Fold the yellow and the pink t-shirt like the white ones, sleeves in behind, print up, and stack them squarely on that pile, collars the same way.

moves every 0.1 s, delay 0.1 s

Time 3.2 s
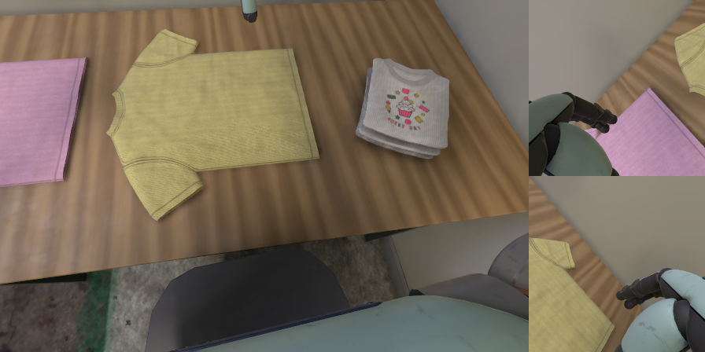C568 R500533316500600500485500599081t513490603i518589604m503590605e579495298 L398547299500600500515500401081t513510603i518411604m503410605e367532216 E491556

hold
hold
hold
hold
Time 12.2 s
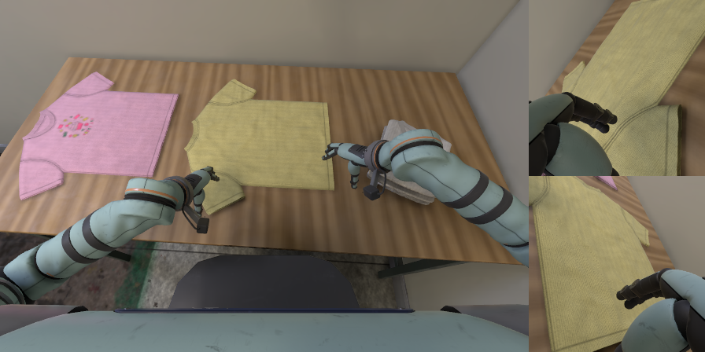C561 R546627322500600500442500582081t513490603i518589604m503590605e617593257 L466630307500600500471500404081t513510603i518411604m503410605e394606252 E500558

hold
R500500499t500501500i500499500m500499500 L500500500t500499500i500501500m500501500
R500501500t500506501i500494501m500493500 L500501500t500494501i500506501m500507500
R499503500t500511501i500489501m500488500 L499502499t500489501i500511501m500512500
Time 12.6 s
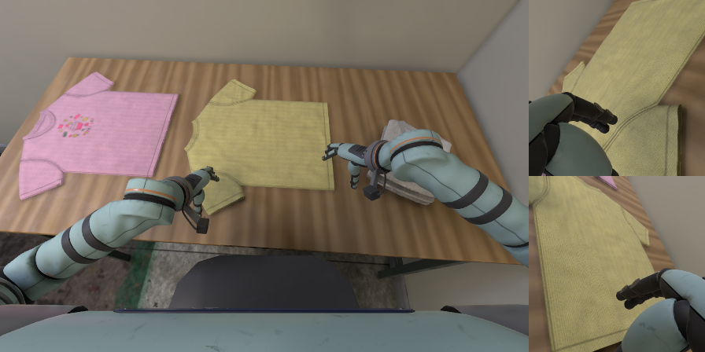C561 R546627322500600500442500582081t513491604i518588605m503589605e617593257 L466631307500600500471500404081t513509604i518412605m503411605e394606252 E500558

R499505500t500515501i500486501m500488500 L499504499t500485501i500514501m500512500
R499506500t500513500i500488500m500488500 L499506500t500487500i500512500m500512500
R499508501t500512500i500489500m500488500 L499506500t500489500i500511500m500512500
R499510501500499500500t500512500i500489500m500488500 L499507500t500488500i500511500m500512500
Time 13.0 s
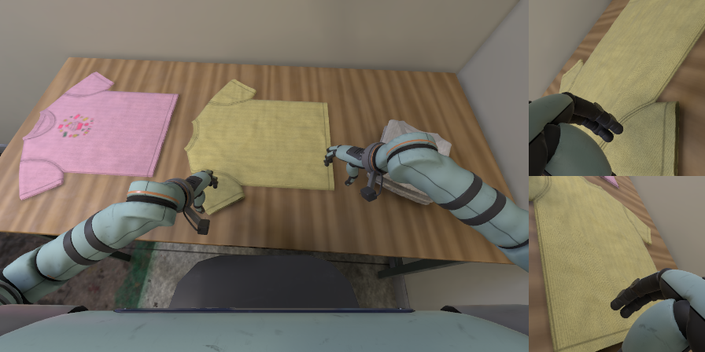C561 R546630322500600500442500582054t513506605i518572606m503574605e616594256 L466633307500600500471500404054t513494605i518428606m503426605e394606251 E500558

R499511501t500503500i500496500m500495500 L499509501t500497500i500504500m500505500
R499511502t500508499i500496499 L499509500t500491499i500504499
R499511502t500501500i500497500m500498500 L499509500t500499500i500503500m500502500
R498511502500499500500t500504500i500496500m500495500 L500510500501501500500t500496500i500504500m500505500
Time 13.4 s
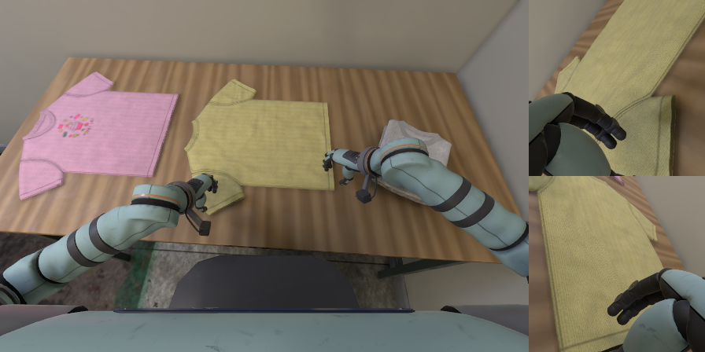C561 R546636324500600500442500581037t513515604i518564605m504566605e614596256 L465637307500600500471500404037t513485604i518436605m504434605e394606250 E500558

R498511502m500495500 L499510500t500501500i500501500m500503500
R499511502t500509499i500494499m500497499 L499509500500500500500t501489498i500507499m500503499
R499510501t500501500i500499500m500498500 L499508500t500499500i500501500m500502500
R499510501500499500500m500499500 L499508501t500495499i500504499m500503499
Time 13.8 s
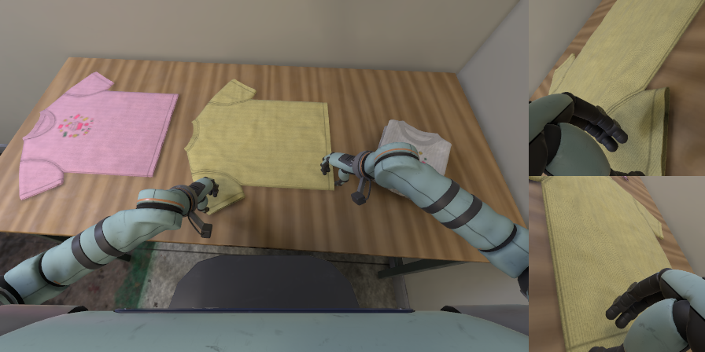C561 R545641325500600500441500581030t513519604i518560605m504561605e613598255 L465642308500600500471500404031t513482604i518439605m504438605e394606248 E500558

R499509501 L499507501t499503501i500498501m500501501
R499507501t500499500 L500506500i500498500
R500505501 L500504500m500499500
R500503500 L500502499t500501500
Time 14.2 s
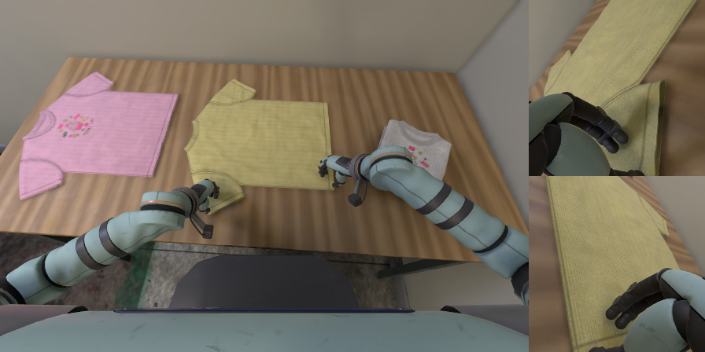C562 R545645325500600500440500580030t513518604i518560605m504561605e611600255 L465645308500600500471500404029t513481604i518440605m504440606e394606248 E500558

R499501500 L500501499
R499500499
R500499499
hold
hold
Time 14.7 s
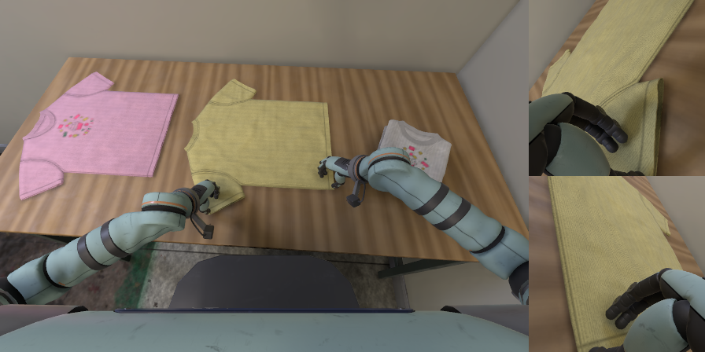C561 R545647326500600500440500580029t513518604i518560605m504561605e611600255 L465647308500600500471500404030t513482604i518439605m504439605e394606248 E500558

hold
L499499499
R500498499
R500497499
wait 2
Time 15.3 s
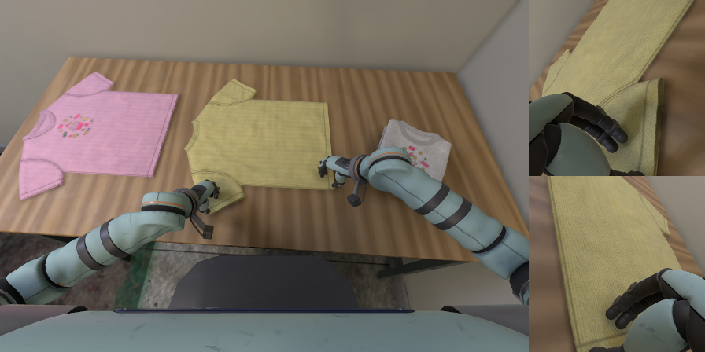C561 R545646326500600500440500580029t513518604i518560605m504561605e611600255 L465647308500600500471500404030t513482604i518439605m504439605e394606247 E500558

hold
R500499499 L500499499
R500500499 L500500499
R499501499 L500501499
L500502499
R500500499 L500502499
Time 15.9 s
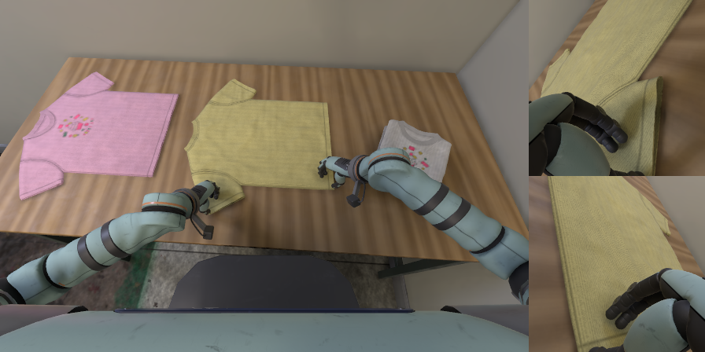C561 R545647326500600500440500580029t513518604i518560605m504561605e610600255 L465647308500600500471500404030t513482604i518439605m504439605e394606247 E500558

L500501499
R500500499 L500501499
R500500499 L500501499
R500500499 L500501499
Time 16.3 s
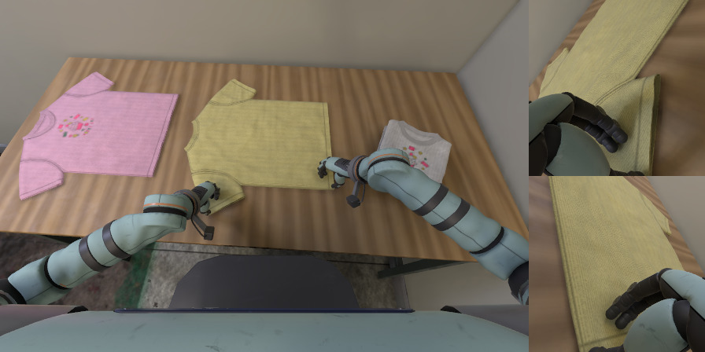C561 R545647326500600500440500580029t513518604i518560605m504561605e610601255 L465648308500600500471500404030t513482604i518439605m504439605e394607247 E500558

R500500499 L500501499
R500501499 L500501499
R500501499 Li500500501m500500501
R500501499
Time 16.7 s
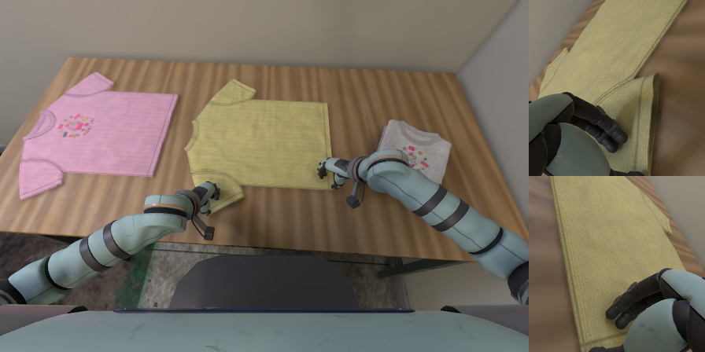C561 R545648326500600500440500580029t513518604i518560605m504561605e610601255 L465649308500600500471500404030t513482604i518439605m504439605e394607247 E500558

R500501499
hold
L500502499
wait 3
Li501499500
Rt500499500 Li501498500
hold
R500500500501500500500 L500501499501500500500
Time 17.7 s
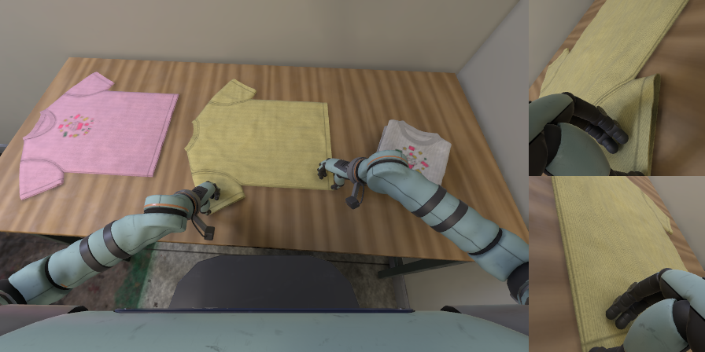C561 R545649326500600500440500580030t513518604i518560605m504561605e610601255 L465649309500600501471501404030t513482604i518440605m504440605e394607247 E500558

R500501500502500501500 L500501499503500499500
Ri500501500 Lm500499500
Rm500501501 L499501499i500499500m500499500
hold
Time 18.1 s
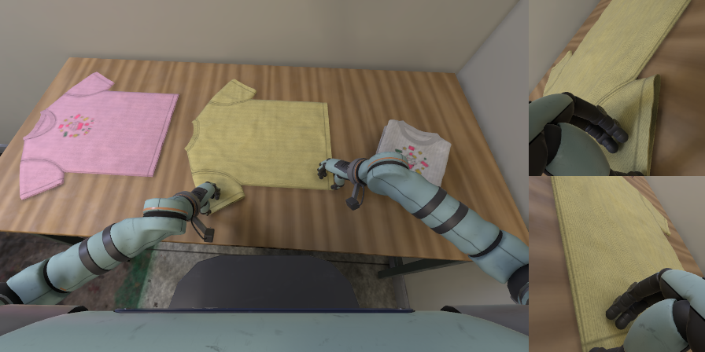C561 R545649326499600502440498580030t513518604i518560605m504560605e610601254 L465649309501600503471503404030t512481604i518439605m504439605e394607246 E500558

Rt500502500i500498500m500498500 L500501500t501499500i500502500m500502500
R499501500t500506499i500496499 L500501501t501495499i499504499
R499501501t501513497i500491498m500496498 L500501502t501487497i499509498m500504499
R499500502t502522493i500486496m500493497 L500500502t502478494i499514496m500507498
R498500502t502523492i499485495m500492497 L501500502t502477492i500516495m500509497
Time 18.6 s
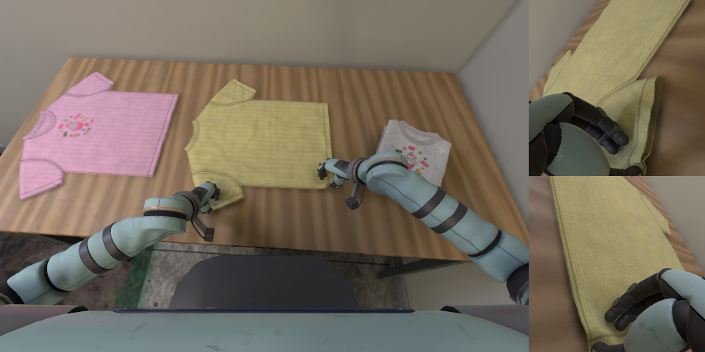C561 R545649326499600501440498580017t513526603i518555604m504557604e610602254 L465649309501600503471503404018t513474603i517445604m504442605e394607246 E500558

R498500501t502517493i499488496m500493498 L501500502t502482493i500513496m500508498
R498499501t501512495m500494499 L500500502m500506498
R498499501t501513495i500490497 L500500501t501490496i499510497m500504499
R498500501t502514494i500488496m500495499 L501500501t502489495i499511496m500504499
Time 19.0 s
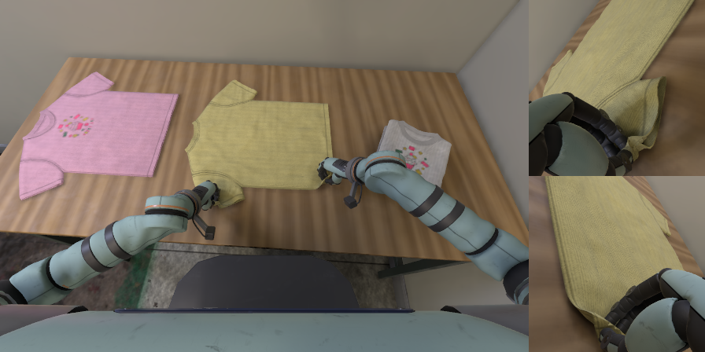C561 R544649327499600501440498580002t514535600i517549603m504550602e609602255 L465649310501600503471503404000t514462600i518451603m504451602e394607247 E500558

R499501501t502515494i500487496m500495499 L501500502t502488495m500503500
R499501501i500486495m500494499 L500501502t502487495i499512496m500504500
R498501502t502517493 L500501502t502486494i499513495
R498502502t502518492i499485494m501494498 L500501502t502485493i499515495m500504499
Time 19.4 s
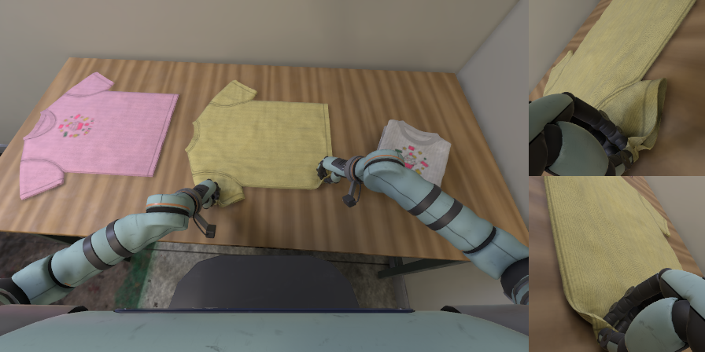C561 R543649328499600502440498580001t514535601i518548604m503548603e609602256 L465649311501600504471504404000t513462600i517451604m503453603e395607248 E500558

Rm501493498 L500502503t502484492i500515494m500505498
R499501501t502520491 Li500516494
Ri500485494 L500502501t502483492
Rt502521490m500494497 Lm501502500
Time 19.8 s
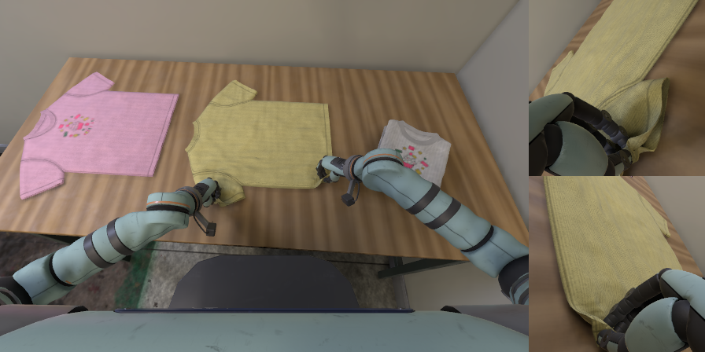C561 R543649329499600502440498580001t514534602i517548604m504547604e608602257 L466649312501600504471504404000t513460600i520454604m503457602e395607249 E500558

Rm500493497 Lt503485493m501503500
L501501499i496513494
R499501499t501522489i496485494 Lt504485493i496514494
Lt504485492m500504498
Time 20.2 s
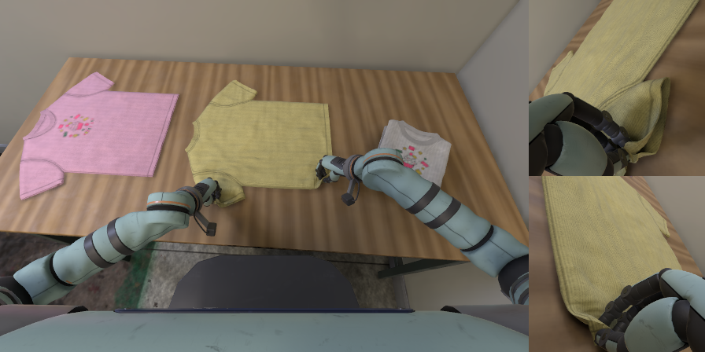C561 R543649329499600502440498580001t516533603i521547604m504547604e608602257 L466649312501600504471504404000t511459600i519454604m504457603e395607248 E500558

Rt501523489 Li498516493
Rm500492497 Lt505484492
Ri495485493 L499502500t505484492m500505498
Rt501524488
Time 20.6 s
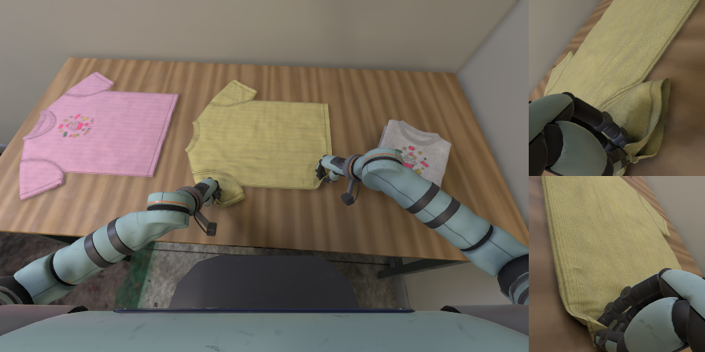C561 R543649329499600502440498580001t516533603i521546604m504547604e608602257 L466649312501600504471504404000t512458600i520455604m504457603e395607248 E500558

Rm500492496 Lm500505498
Rt500525488i493487494 Lt504484491m501506497
Li496515493
R500500499499502500500t500526488 L500497499
R501497500498504499500 L500490500498499501500
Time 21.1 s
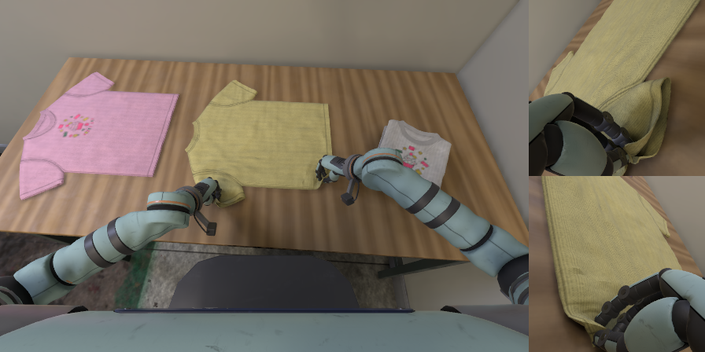C561 R543649329499600502440498580001t516532603i524544604m504546604e608602257 L466649312501600504471504404000t512458600i521456604m504457603e395607248 E500558

R501494501498506498500m500491496 L500484502497498501500i499517491
R500492501498507499500 L500482504498497501500
R499491501498507499500i493486493 L500482505498497501500
R500491501498507498500t501526487 L501482505498498500500
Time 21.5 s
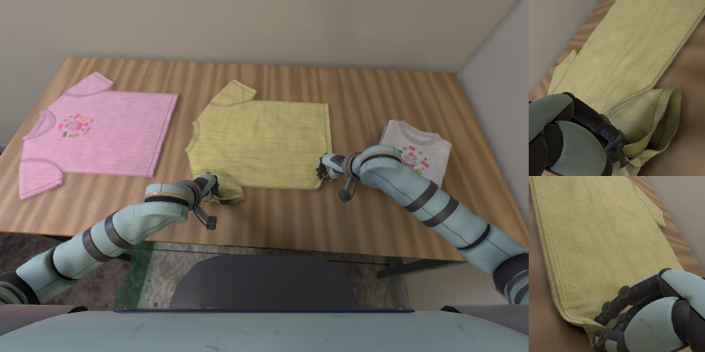C562 R543647329500600498447501585001t516532604i524544604m504547605e607603257 L466644312500600500473500404000t510458600i517454605m504456604e396608250 E500558

R500492502498507498500i495484493 L501483507498498501500i499517492
R500493503498506499500t503526487i500483492 L501484509497498501500
R500493504498506499500 L501484511497498501500
R500493504498507499500i500483491 L501485512498497501500
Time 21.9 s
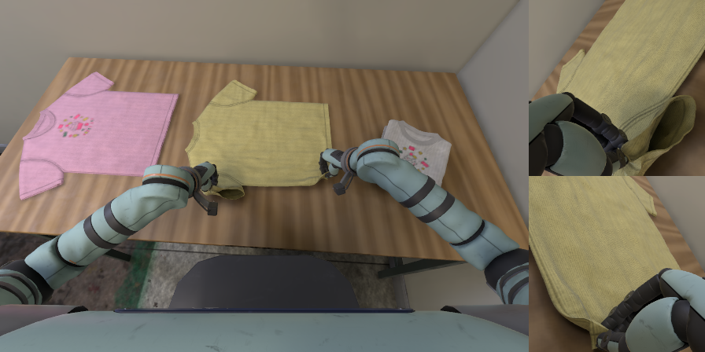C561 R543645330502600496455505589000t512533604i516546605m504545604e605604259 L466637315499600497476497403000t510458600i518455605m504455605e399608256 E500558

R500493504498507498500 L501486512498497501500t506483491
R500493504498507498500 L501486514498498500500
R500494504498507499500i499483492 L501486515498498500500
R500495505498507499500 L501487516498498501500e506494520
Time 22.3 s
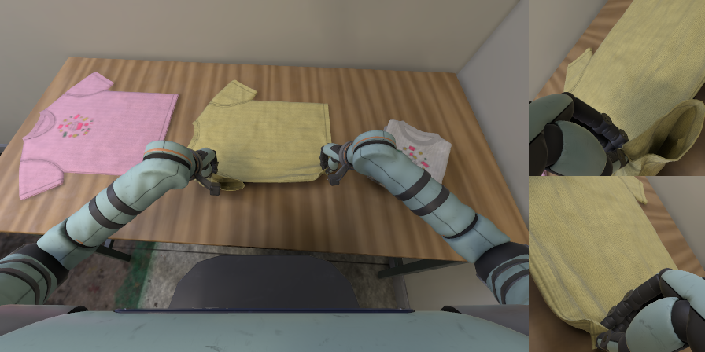C562 R543642332504600492466509594000t513533604i517546605m504546605e602605262 L466631322498600493480493402000t510458601i519456605m504455605e403608263 E500558

R500495506498507499500 L501489517498498501500
R500494506498506499500m500491496 L501490518498497501500
R500495506497506498500t503527487 L501491518498497500500
R500496506498507498500 L501491518498498500500
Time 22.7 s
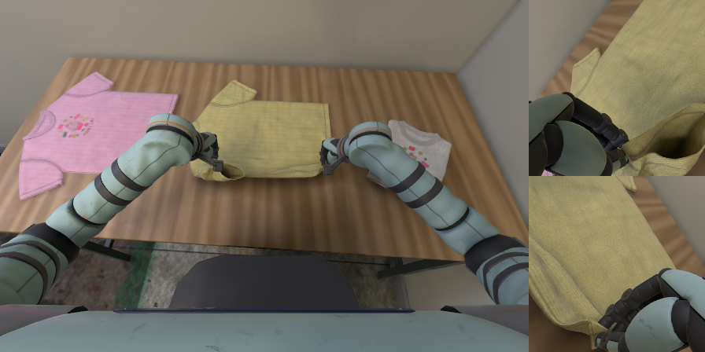C562 R543640334504599488475512596000t513532604i519545605m504546605e599605265 L467627328498599490483489402000t510458601i519456605m504455605e406605271 E500558

R500496506498507499500 L501492519498498501500
R500496506498507499500 L501494520498498501500
R500497507498507498500 L502495520498498500500
R501497507498506498500 L501496521498498500500
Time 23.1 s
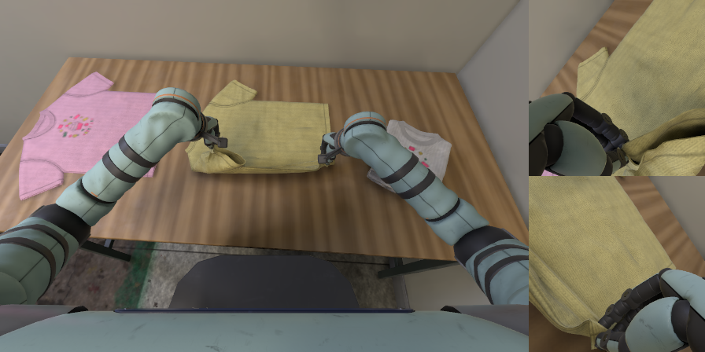C562 R543639337504599484485516598000t513532604i519545605m504546605e596605269 L467624337497599486487485402000t510458601i519456605m504455605e410602279 E500558

R501497507498506499500 L501497521498498501500
R500498506498507499500 L502498520498497501500
R500499504499505499500 L501499514
L500498505
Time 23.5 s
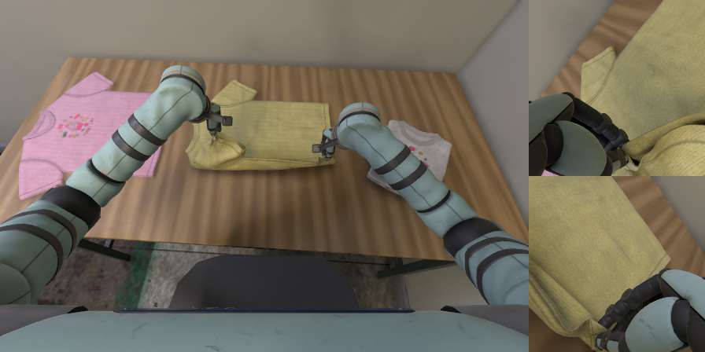C562 R543638341504598480497520598000t513532604i519545605m504546605e592605273 L468623347497598481491481402000t510458601i519456605m504455605e415599286 E500558

Ri497483492
R500498499500500500500
L500499499
Rt504528486i499483491
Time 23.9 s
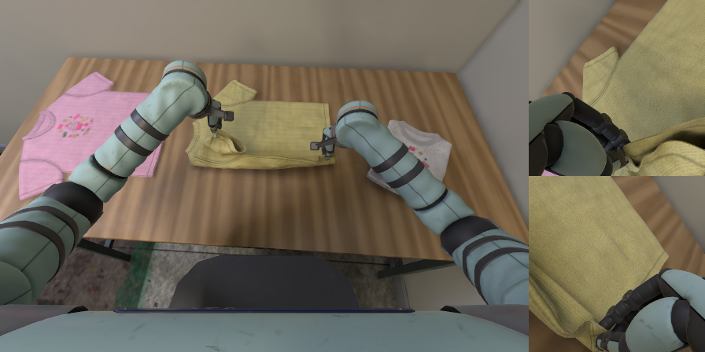C562 R543638341504598479499521598000t512532604i518545605m504545605e591605273 L468623349497598481491481402000t510458601i519456605m504455605e415598286 E500558

Rm500491495
hold
hold
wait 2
R500498502499504499500 L500498508499499500500
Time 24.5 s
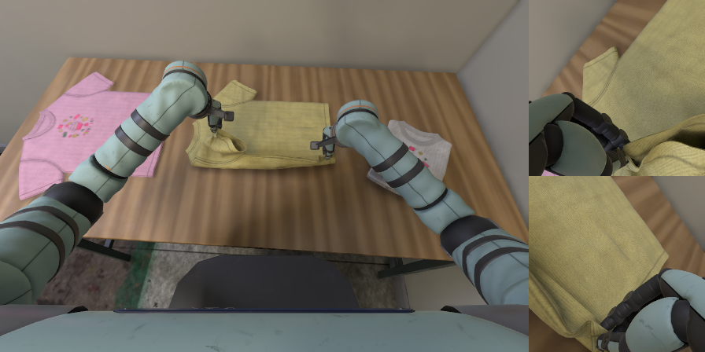C562 R543638341504598479498521598000t512532604i517545605m503545605e591605273 L468623349497598481491481402000t510458601i519456605m504455605e415598286 E500558

R501497505498507499500 L501499517498498500500
R501498507498507499500 L502500520497497500500
R500499507498507499500 L501502520497497501500
R500500506498507499500 L501504519498498501500
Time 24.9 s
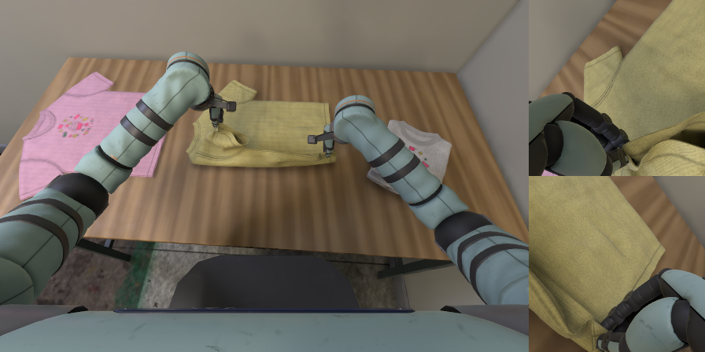C562 R544638343504597477506523597000t512532604i517545605m503545605e589605276 L469623355497597478494478403000t510458601i519456605m504455605e419596291 E500558

R500501506498507499500 L501505517499498500500
R500501505498507498500 L501506516499498500500
R500501505499507498500 L501507516498498501500
R501502505499506499500 L501508516498497501500
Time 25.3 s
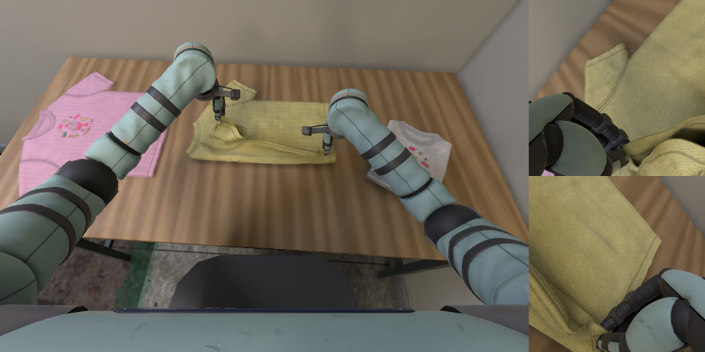C562 R544639346503596473517526595000t511532604i517545605m503545605e585605279 L469626363497597474497474403000t510458601i519456605m504455605e424592295 E500558

R501502505498506499500 L501509515498497501500
R500502504498507499500 L501510513498498501500
R500503503498507499500 L500510512499498500500
R500503503498507498500 L500510510499498500500
